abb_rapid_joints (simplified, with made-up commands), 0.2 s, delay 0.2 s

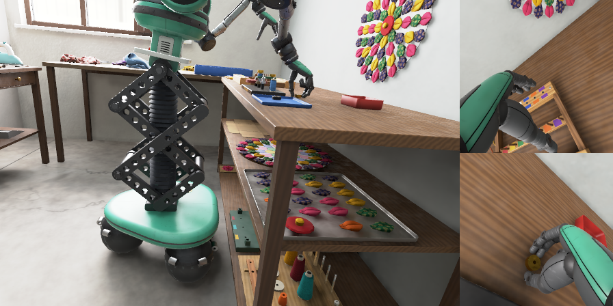R joints 94 33 -109 106 41 -66 90, 522 -52 815, 0 0 -100, 100 0 0, 32, tips 15 23 125, 24 70 125, 7 70 125, -10 40 66, -21 39 59. L joints 30 58 13 117 61 -99 16, 468 392 1051, 0 0 -100, -100 0 0, 96, tips 15 12 123, 21 -106 124, 4 -106 125, -13 -107 122, -28 -104 102. Torso joints 231. Base. Camera 119 -1169 916, 12 94 -31, 99 -10 9
T_ROB_R: MoveAbsJ [94.4,33.1,-109.0,106.1,41.1,-65.7,90.4], v10, fine, tool0;
T_ROB_R: g_MoveTo 32.0;
T_ROB_R: Set_thumb [14.8,23.0,124.5];
T_ROB_R: Set_index [23.9,70.0,125.5];
T_ROB_R: Set_middle [6.7,70.1,125.1];
T_ROB_R: Set_ring [-9.8,40.0,65.7];
T_ROB_R: Set_little [-21.4,38.9,59.4];
T_ROB_L: MoveAbsJ [29.8,58.5,13.0,116.6,60.7,-99.4,16.3], v10, fine, tool0;
T_ROB_L: g_MoveTo 96.0;
T_ROB_L: Set_thumb [15.0,12.0,123.1];
T_ROB_L: Set_index [21.1,-105.7,124.2];
T_ROB_L: Set_middle [3.9,-106.2,125.3];
T_ROB_L: Set_ring [-12.6,-106.9,121.5];
T_ROB_L: Set_little [-28.2,-104.4,102.2];
Set_torso [230.9];
Set_base [0.0,0.0,0.0];

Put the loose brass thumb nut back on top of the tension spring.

T_ROB_R: MoveAbsJ [94.4,33.1,-109.0,106.1,41.0,-65.7,90.5], v10, fine, tool0;
T_ROB_R: g_MoveTo 21.0;
T_ROB_R: Set_thumb [15.3,32.1,123.7];
T_ROB_R: Set_index [23.4,63.5,125.0];
T_ROB_R: Set_middle [5.7,64.7,124.7];
T_ROB_R: Set_ring [-9.8,40.1,65.3];
T_ROB_R: Set_little [-21.2,39.0,59.4];
Set_base [0.1,0.0,0.0];
